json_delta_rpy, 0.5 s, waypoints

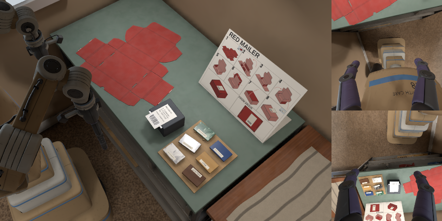R 325 -250 1104, 0 0 -100, 0 100 0, 126, tips 0 -74 146, 0 74 147. L 274 75 1083, 0 0 -100, 0 -100 0, 126, tips 0 75 146, 0 -74 147. Base. Camera 281 -792 1985, 26 47 -84, 87 -49 0

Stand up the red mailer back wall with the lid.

{"right": {"position": {"x": -1.9, "y": 1.5, "z": 1.1}, "rotation": {"roll": 0.0, "pitch": -0.1, "yaw": 0.0}}, "left": {"position": {"x": -2.0, "y": 1.4, "z": 0.9}}, "base": {"forward": 19.0, "left": -9.1, "turn_left": 1.1}}
